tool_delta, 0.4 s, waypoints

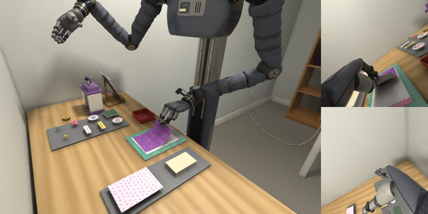R -384 50 783, 32 48 -82, -91 39 -13, 96, tips 15 -12 123, 21 106 124, 4 106 125, -13 107 122, -28 104 102. L 23 407 648, -45 82 -36, 64 57 51, 0, tips 15 -41 123, 23 -52 125, 6 -54 124, -10 -43 56, -22 -42 51. Base. Camera 477, 1 45 89, 100 -2 0

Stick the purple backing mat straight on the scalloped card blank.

R500500500 L503526511500497496500t501491497i498506497m500504498r500500500l500500500 B500500500
